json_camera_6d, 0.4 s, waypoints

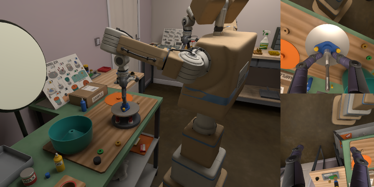R 328 -275 1302, 1 90 44, -62 36 -70, 126, tips 0 -74 146, 0 74 147. L -90 34 1024, 1 90 45, 2 45 -90, 25, tips 0 21 146, 0 -21 147. Base. Camera 1495, -1 -90 -45
{"right": {"position": [0.328, -0.275, 1.302], "rotation": [0.786, 0.264, -0.559, -0.618, 0.357, -0.701], "gripper": 0.126, "thumb": [0.000, -0.074, 0.146], "index": [0.000, 0.074, 0.147]}, "left": {"position": [-0.090, 0.034, 1.024], "rotation": [1.000, -0.020, 0.009, 0.017, 0.445, -0.895], "gripper": 0.025, "thumb": [0.000, 0.021, 0.146], "index": [0.000, -0.021, 0.147]}, "base": [0.000, 0.000, 0.000]}

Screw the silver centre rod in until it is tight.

{"right": {"position": [0.328, -0.274, 1.302], "rotation": [0.786, 0.265, -0.558, -0.618, 0.357, -0.701], "gripper": 0.126, "thumb": [0.000, -0.074, 0.146], "index": [0.000, 0.074, 0.147]}, "left": {"position": [-0.090, 0.034, 1.024], "rotation": [0.700, -0.327, 0.635, 0.714, 0.304, -0.631], "gripper": 0.017, "thumb": [0.000, 0.017, 0.146], "index": [0.000, -0.016, 0.147]}, "base": [0.000, 0.000, 0.001]}
